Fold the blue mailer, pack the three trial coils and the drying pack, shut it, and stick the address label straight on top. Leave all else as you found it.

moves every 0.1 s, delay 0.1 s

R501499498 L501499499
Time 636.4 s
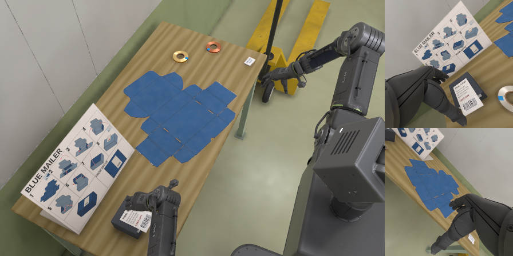C557 R590773480500600500407500536081t513490603i518589604m503590605r489590602l476588586e627669434 L464783356500600500593500464081t513510603i518411604m503410605r489410602l476412586e491722273

B502498499
B507493495
B514485489
B521477483
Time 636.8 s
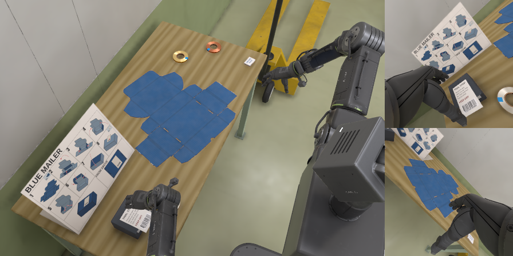C557 R592772483500600500407500537081t513490603i518589604m503590605r489590602l476588586e627669437 L463783360500600500593500463081t513510603i518411604m503410605r489410602l476412586e489722278

L499501503 B528470478
B534463473
R500501502 B539458469
B542453465
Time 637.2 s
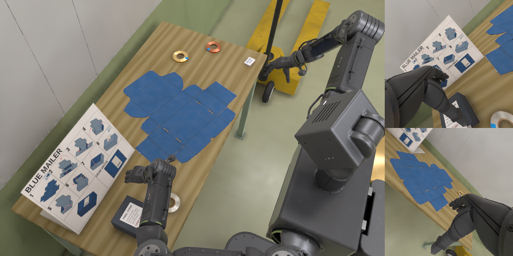C557 R597773502500600500410500544081t513490603i518589604m503590605r489590602l476588586e629669453 L460783389500600500590500456081t513510603i518411604m503410605r489410602l476412586e480722304

B545450463
B547447461
B549446461
B549446461
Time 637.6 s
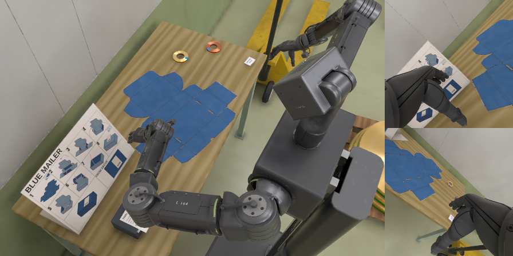C557 R608773528500600500415500553081t513490603i518589604m503590605r489590602l476588586e635669475 L460783430500600500585500447081t513510603i518411604m503410605r489410602l476412586e470722344

B547448462
B545450463
B542454466
B538459470
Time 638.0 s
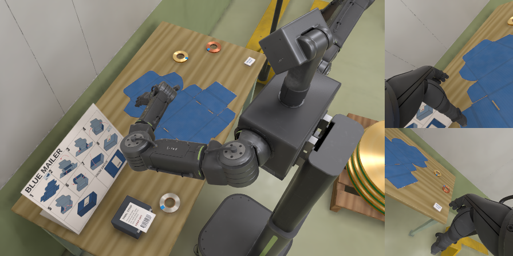C557 R621773552500600500422500562081t513490603i518589604m503590605r489590602l476588586e642669497 L463783471500600500578500438081t513510603i518411604m503410605r489410602l476412586e465721383

B532465474
B526471479
B520478484
B514486489
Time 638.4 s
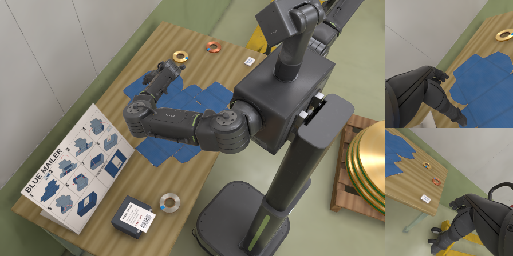C557 R631773566500600499426500567081t513490603i518589604m503590605r489590602l476588586e648668509 L468783495500600500574500433081t513510603i518411604m503410605r489410602l476412586e464721406

B507493495
hold
hold
hold
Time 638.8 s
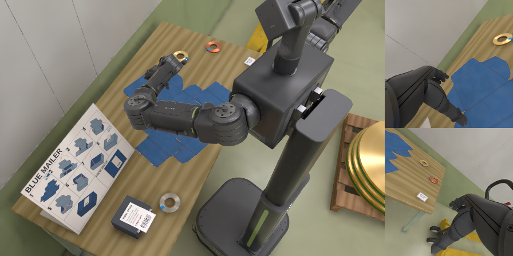C557 R632773568500600500426500567081t513490603i518589604m503590605r489590602l476588586e649668511 L468783498500600500574500433081t513510603i518411604m503410605r489410602l476412586e463721410

hold
hold
hold
hold
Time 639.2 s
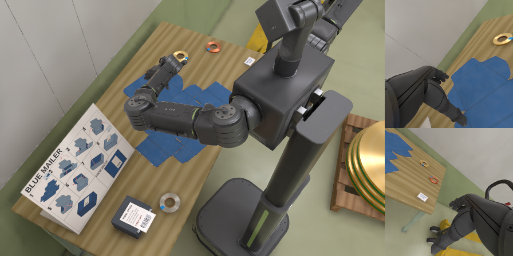C557 R632773568500600500426500567081t513490603i518589604m503590605r489590602l476588586e649669511 L468783498500600500574500433081t513510603i518411604m503410605r489410602l476412586e464722410

hold
hold
R500503498e499505501 L500503498e501504502
R500511499e499513501 L500511499e501511502
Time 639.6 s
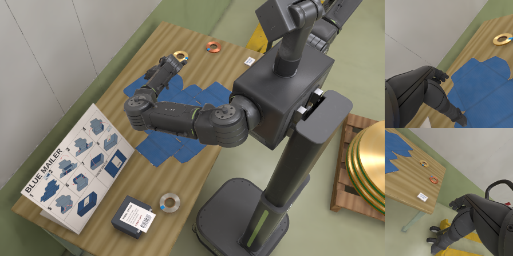C557 R632773568500600500426500567081t513490603i518589604m503590605r489590602l476588586e649669511 L468783498500600500574500433081t513510603i518411604m503410605r489410602l476412586e464722410

R500520499e500522501 L500520499e501521502
R500528499e500529501 L500528499e502528501
R500532498e501533502 L500532499e502531501
R500531498e500532502 L500531499e502530502
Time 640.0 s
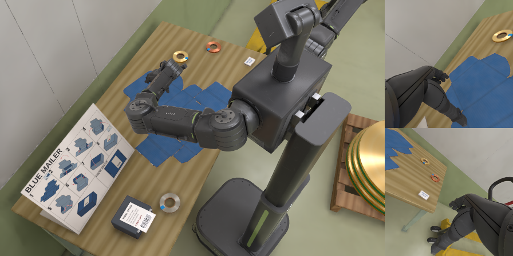C557 R632782568500600500426500567081t513490603i518589604m503590605r489590602l476588586e649678512 L468792498500600500574500433081t513510603i518411604m503410605r489410602l476412586e464730410

R500527498e500529501 L501528498e501528501
R500525498e500527501 L500526498e501526501
R500523498e500525500 L500524498e500524501
R500520498e499523500 L500521498e500523501
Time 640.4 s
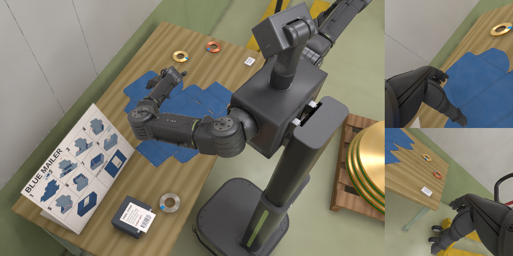C557 R632792568500600500426500567081t513490603i518589604m503590605r489590602l476588586e649687512 L468801498500600500574500433081t513510603i518411604m503410605r489410602l476412586e464739410

R500514499e498517499 L500514499e499519501
L500507499
hold
hold
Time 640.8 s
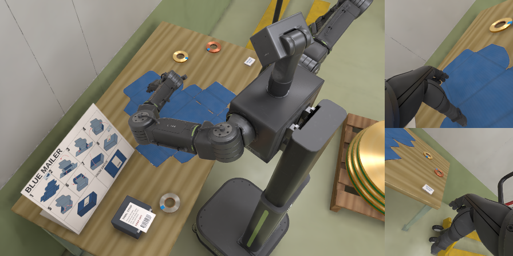C557 R632795568500600500426500567081t513490603i518589604m503590605r489590602l476588586e649691511 L468805498500600500574500433081t513510603i518411604m503410605r489410602l476412586e464744410

hold
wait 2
L501500497499501499500
L503502494498503498500e500504497
L506504489495507495500e500509491
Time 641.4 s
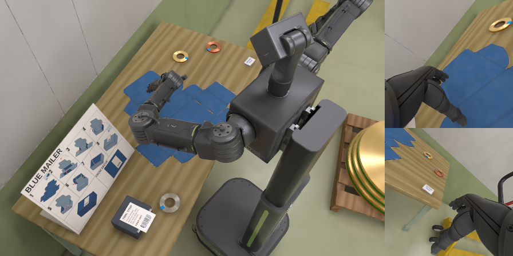C557 R632795568500600500426500567081t513490603i518589604m503590605r489590602l476588586e649691511 L469805497501600499573499432081t513510603i518411604m503410605r489410602l476412586e464744410

L509507484493513491500e500515485
R500499498 L510508478492518488500e500520479
L510507474493523486500e500523472
L508504469495528485500e501525466
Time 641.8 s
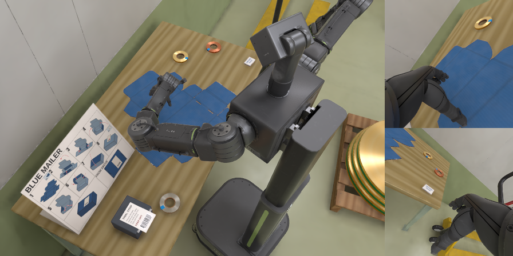C557 R632795568500600500426500567081t513490603i518589604m503590605r489590602l476588586e649691511 L472808491512599489558484420081t513510603i518411604m503410605r489410602l476412586e464750403

L505500467499532485500e502525461
L500496464504535487500e504524456
L494491463510535490500e506523453
L488487462515535494500e507519452
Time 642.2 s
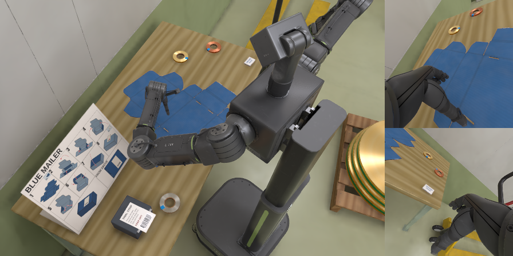C557 R632795568500600500426500567081t513490603i518589604m503590605r489590602l476588586e649691511 L474807480522596485520480404081t513510603i518411604m503410605r489410602l476412586e465758389

L482484462519532498500e508515452
L478483463521530502500e508511454
L476482466522526506500e508508458
L476482469521522508500e508505463
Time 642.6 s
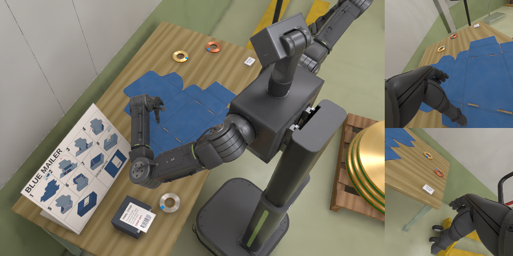C557 R632795568500600500426500567081t513490603i518589604m503590605r489590602l476588586e649691511 L467801468518598500485503401081t513510603i518411604m503410605r489410602l476412586e467762372

L478482474519517510500e507502469
L482485478515513509500e506500476
L488489484511509507500
L493494490506505504500
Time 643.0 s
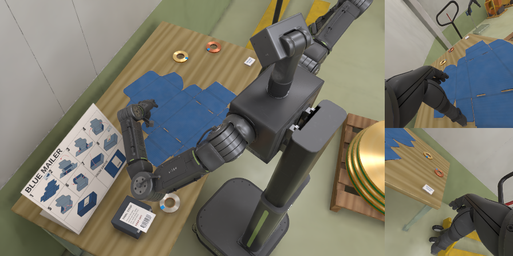C557 R632795568500600500426500567081t513490603i518589604m503590605r489590602l476588586e649691511 L460796461509598517467519408081t513510603i518411604m503410605r489410602l476412586e470763363

L497497496
hold
hold
hold
hold
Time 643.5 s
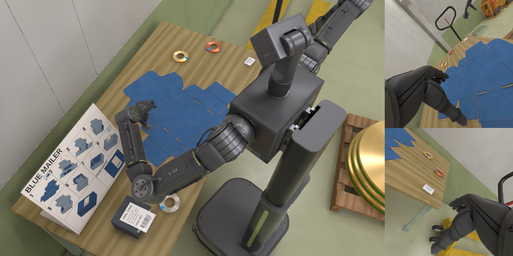C557 R632795568500600500426500567081t513490603i518589604m503590605r489590602l476588586e649691511 L459795460508598519465521409081t513510603i518411604m503410605r489410602l476412586e470763362

hold
L500499498
L500499497
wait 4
R496501501501500500500
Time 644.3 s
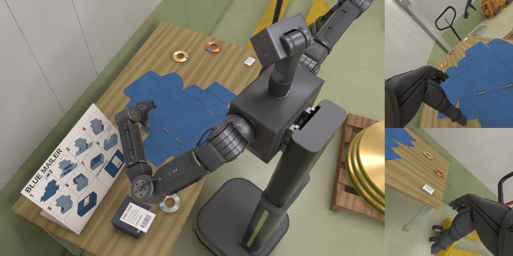C557 R632795568500600500426500567081t513490603i518589604m503590605r489590602l476588586e649691511 L459795460508598519465521409081t513510603i518411604m503410605r489410602l476412586e470762361

R485507506503500501500
R466516513506501502500e504523506
R444523520508502504500e505537509
R422528523508502504500e503550512
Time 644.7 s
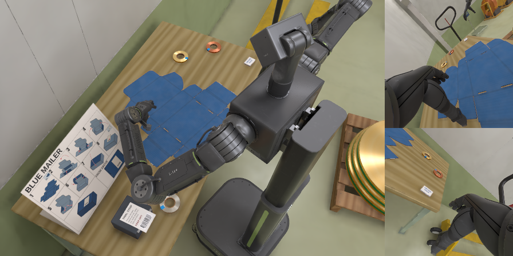C557 R625799571499600504427497568081t513490603i518589604m503590605r489590602l476588586e650694512 L459795460508598519465521409081t513510603i518411604m503410605r489410602l476412586e470762361

R402526519506502505500
R383520509500500505500
R369510491494495505500
R363502465488482504500
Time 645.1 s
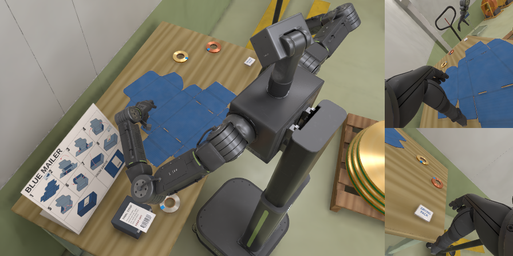C557 R586808576493600507428491568081t513490603i518589604m503590605r489590602l476588586e648720518 L459795460508598519465520409081t513510603i518411604m503410605r489410602l476412586e470762361

R366495439488465503500e462581510
R379490420492451502500e456573506
R396484411498442504500e452565502
R414478413503441508500e452555499
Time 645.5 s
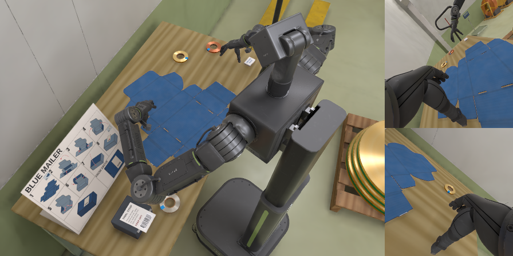C557 R544807553492599492404495529081t513490603i518589604m503590605r489590602l476588586e635746520 L459795460508598519465520409081t513510603i518411604m503410605r489410602l476412586e470762361

R430474421505445511500e454545497
R445472434506453513500e459535497
R461475449505463512500e466526497
R475481465504474509500e476517497
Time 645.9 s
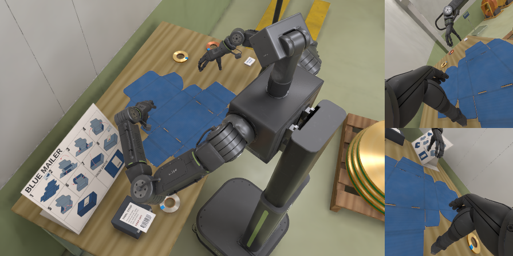C557 R524799531486599492404484476081t513490603i518589604m503590605r489590602l476588586e624756519 L459795459508598519465521409081t513510603i518411604m503410605r489410602l476412586e470762361

R488489480502486505500
R495495491501494503500
hold
hold
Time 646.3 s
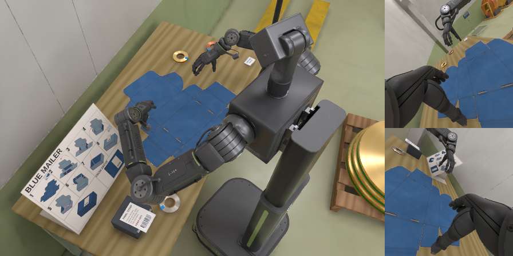C557 R519795524481598491411479459081t513490603i518589604m503590605r489590602l476588586e618761519 L459795459508598519465521409081t513510603i518411604m503410605r489410602l476412586e470762361

R501499500
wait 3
R502499499
hold
hold
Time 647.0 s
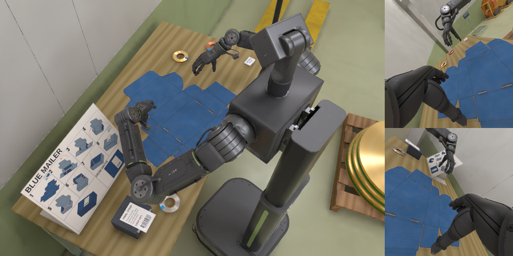C557 R520795524481598491411479459081t513490603i518589604m503590605r489590602l476588586e618761519 L459795460508598519465521409081t513510603i518411604m503410605r489410602l476412586e470762361

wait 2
Lm500502500
Li498500500m500517498r500511501l500503502
Li496500500m500540486r500539494l501520506
Li496500500m501547466r501551474l505547495
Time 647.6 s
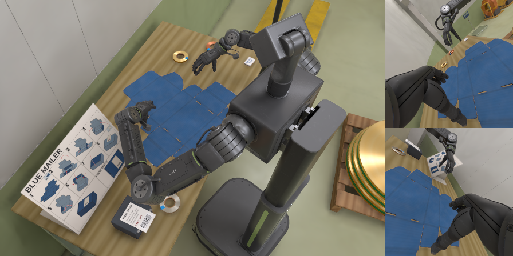C557 R520795524481598491411479459081t513490603i518589604m503590605r489590602l476588586e619761519 L459795460508598519465521409077t513510603i516411604m503431602r489426603l477418589e470762361

Li497500500m502533462r502540458l506551471
Lm502513472r502518461l504532461
Lm501503488r500504479l501509473
Lr501501492l500499487
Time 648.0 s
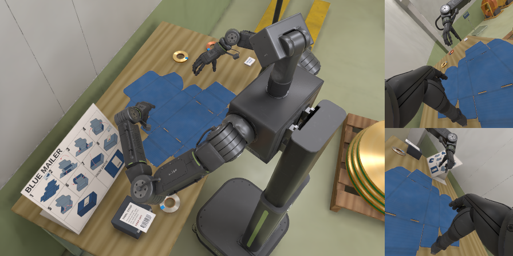C557 R520795524481598491411479459081t513490603i518589604m503590605r489590602l476588586e619761519 L459795459508598519465521409061t513511603i513411604m505463565r491466560l482469558e470762361

Lr500500498
Rm500498500 Lr500500499
Ri498500500m500483498r500489501l500497502
Ri496500500m500460486r500467495l501480506
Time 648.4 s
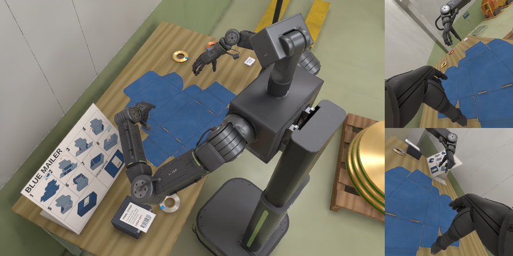C557 R520795524481598491411479459081t513490603i517589604m503585605r490587603l476587586e619761519 L459795459508598519465521409061t513511603i513411604m505464563r491466556l482467551e470762361

Ri496500500m501453466r501449473l505453495
Ri497500500m502467462r502457459l506449471
Rm502487472r502479460l504468461
Rm501497488r501495481l501491472
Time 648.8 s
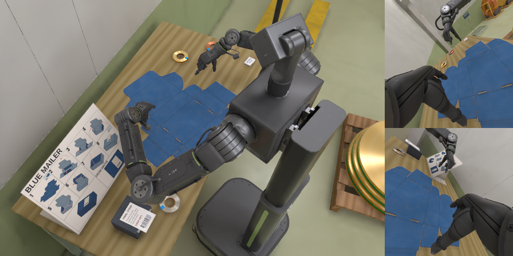C557 R520795524481598491411479459061t513490603i513589604m505537566r491534564l482532564e619761519 L459795460508598519465521409061t513511603i513411604m505464563r491466556l482467551e470762361

Rl500501487
Rt500501500i500499500r500500497 Lt500499500i500501500
R498506501t500506501i500494501 L498506502t500494501i500506501
R495516505t500509499i500489497 L495516505t500491499i500511497
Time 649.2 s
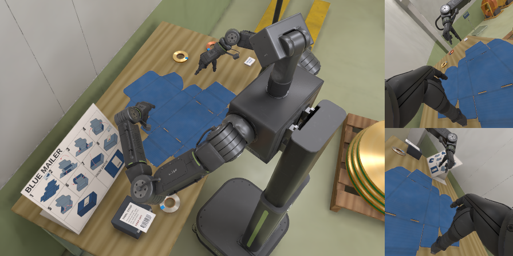C557 R520796524481598491411479459057t513492604i513586604m505537563r492533556l482533551e618761519 L459796460508598519465521409058t513509604i513414604m505464563r491466556l482467551e470762361

R492524508t500512494i500485489 L492525508t500488494i500515489
R490528509t500513488i500487487 L491528509t500487488i500513487
R490528509t500511490i500494494 L490529509t500489490i500506494
R490528509t500510498i500493499m500500498r500500499l500500498 L490528509t500490498i501507499m500500498r500500498l500500498
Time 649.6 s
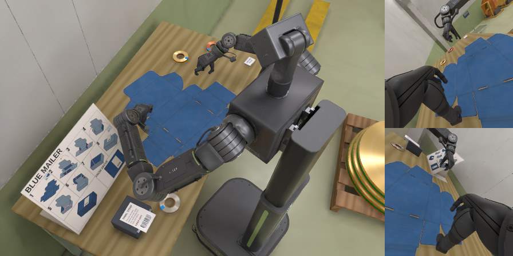C557 R516805527481598491411479459033t513508594i513569593m505537563r492533556l482533551e613765517 L456805463508598519465521409033t513492594i513431593m505464563r491466556l482467551e471766366

R490528508t500500498i500499498m500500499r500501500l500500499 L491528509t500500498i500501498m500500499r500500499l500500499
R491529509t500503498i500498499 L491528510t500497499i500502499
R491529509t500511496i501491497m500500498r500500498l501500499 L490528510t501489497i501509498m500500498r500500499l501500499
R490528509t500500498i500502499m500500501r500499500l500500501 L490528510t500500497i500498499m500500501r500500501l501500500
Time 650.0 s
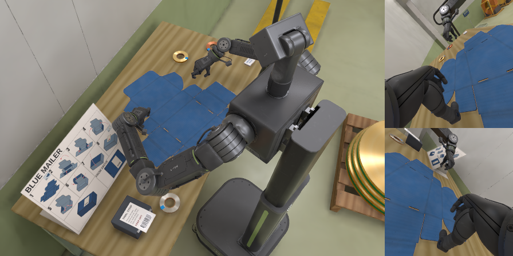C557 R513813530481598491411479459028t513511593i513566593m505537562r492534555l482533549e609767515 L453813466508598519465521409028t513489593i513433593m505464562r491466555l482467550e472768371

R490528509l500500501 L490528509
R490527509t500493499r500500501l500500501 L490528509l500500501
R493521507 L493521507
R496512504 L496512504
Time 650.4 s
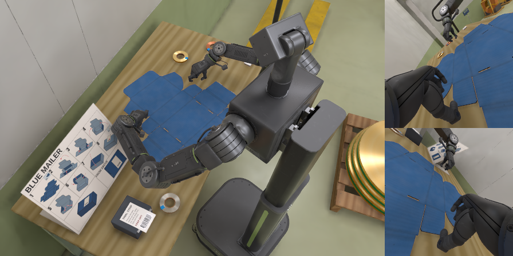C557 R510823534481598491411479459029t513511591i513568591m505536563r492533555l482533550e601770513 L449823469508598519465521409029t513489591i513432591m505464563r491466555l482467550e474771379

hold
hold
hold
hold
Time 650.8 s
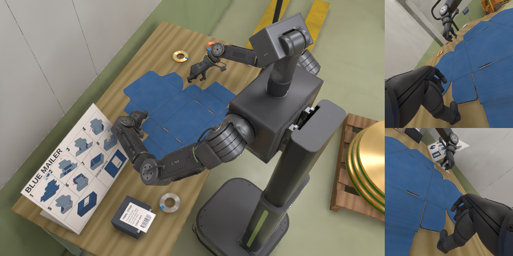C557 R509825534481598491411479459030t513510591i513569591m505537563r492534555l482533550e598771513 L448825470508598519465521409030t513489591i513431591m505464563r491466556l482467550e475771382

L501499499
hold
L501499500
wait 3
R500511498 L502510500
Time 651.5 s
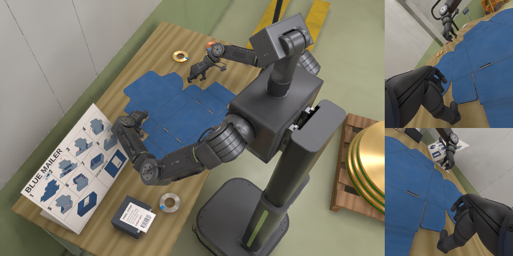C557 R509825534481598491411479459030t513510591i513569591m505537563r492534555l482533550e598771513 L448825470508598519465521409030t513489591i513431591m505464563r491466556l482467550e475771382

R499521497 L503521501
R497525496 L504525503
R496520496 L504521504
R495511494 L506511505501500501500
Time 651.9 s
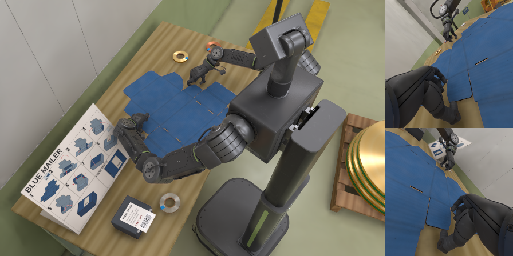C557 R508833534481598491411479459030t513510591i513569591m505537563r492534555l482533550e595773510 L449833471508598519465521409030t513489591i513431591m505464563r491466556l482467550e477773385

R495504492 L507504506
R496495493 L507495505
R496489494 L506489504
R495482495 L505482504
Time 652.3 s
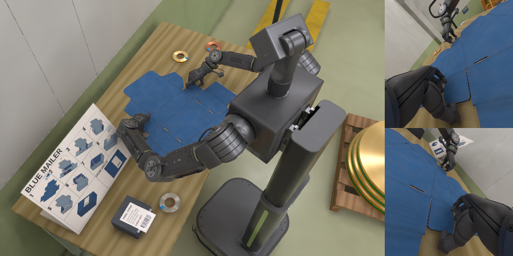C557 R506833532481598491411479459032t512508591i513569591m505537563r492534555l482533550e594774510 L451833473507598520464521409031t512491591i513431591m505464563r491466556l482467550e477774386

R494478493 L507478506
R491475489t502503499 L510475509
R488474486t502504499 L513474512
R484475482499501500500t503505499 L517475516500499499500t503496499
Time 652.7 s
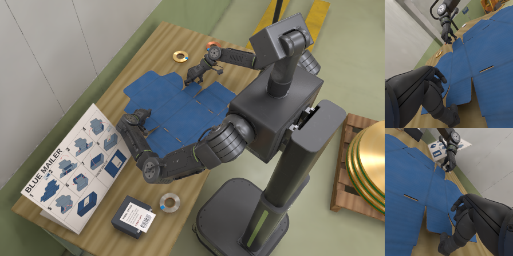C557 R504825530481598492411480459033t510507592i513569591m505537563r492534555l482533550e596772512 L452825475507598520464521409033t511493591i513431591m505464563r491466556l482467550e476772384

R481478479499503500500t504506498 L519478520500498499500
R477483477499505500500 L521483523500495499500t504495499
R475490476499508501500t505505499e494502498 L522489525501493499500
R474496476499509501500 L523496527501491499500t504497499e505505508
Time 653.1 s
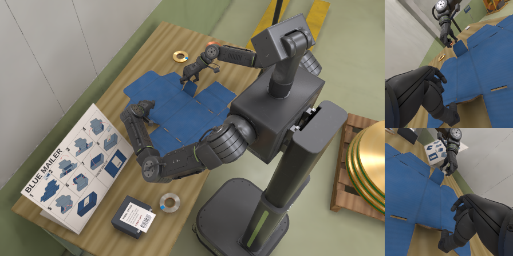C557 R498817523482598493409480463027t513513590i513569591m505537563r492534555l482533550e595771512 L458817481506598519468520407028t512488590i513431591m505464563r491466556l482467550e475772385

R475502477499511501500 L523502527501489499500e507506509
R476508479500516501500t501498500 L521508526501484499500e512510509
R477513481500522501500t500496501 L519514525501478500500t501503501
R478517483500528501500t499496501 L516518522501471500500t500503501
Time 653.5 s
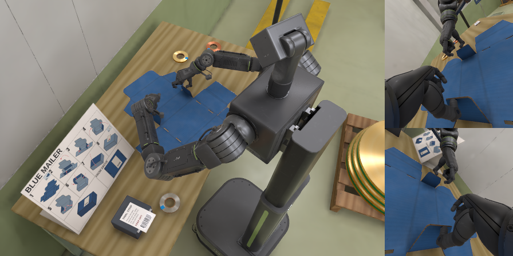C557 R489819517481598496404481479027t515513590i513569591m505537563r492534555l482533550e592774509 L465819491503598519485520403027t515487590i513431591m505464563r491466556l482467550e479775389

R481520485500532501500t499497501 L514520519502468501500t500503501
R486524489500532501500t498498500 L509523514502468500500t499502500
R491525494501529501500t498498500 L505525510501472501500t499502500
R495523498501521501500 L502523505501479500500t499501500
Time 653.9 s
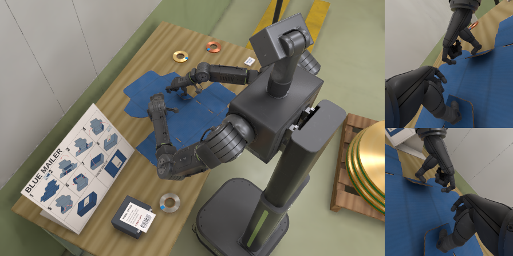C557 R484827513480598502403480514030t513510591i513569591m505537563r492534555l482533550e588782497 L468826496496598521519521404030t514490591i513431591m505464563r491466556l482467550e490783393

R498519500501514501500 L501519502500486501500t499501500
R499513499 L500512501t499501500
R501505499501501500500 L500505499500498501500t499501500
R505489501500489500500 L499489496500511501500
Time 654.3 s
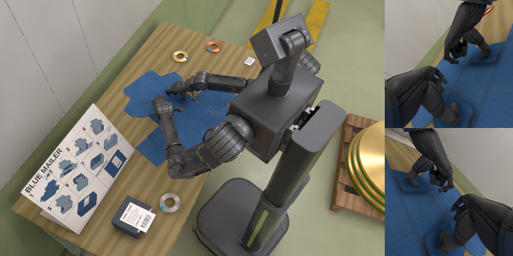C557 R483831513480598505406479525031t512509591i513569591m505537563r492534555l482533550e587785492 L468831497494598520530521407031t513490591i513431591m505464563r491466556l482467550e496785395

R509475504500476500500t501500500 L496475491500524500500t500501500
R518465510500461500500e516464557 L491464482500539500500
R527464515500454500500e515459556 L486464472500546500500e442460481
R533470522500460500500 L479471465500540499500t500499500
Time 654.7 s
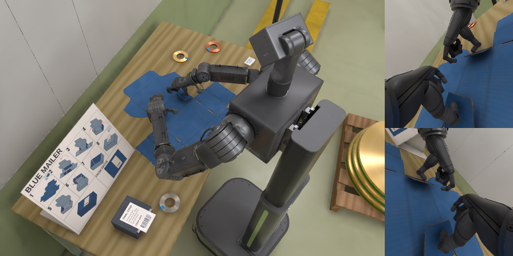C557 R488823515481598499402481490030t512510591i513569591m505537563r492534555l482533550e592776507 L466822492500598520495520402031t513491591i513431591m505464563r491466556l482467550e480776389

R535476525499470501500 L476477462501530499500
R542478523499481501500 L479478456501520499500
R550477517499486500500 L486478448500514499500
R558484510500489499500 L493485441499511500500
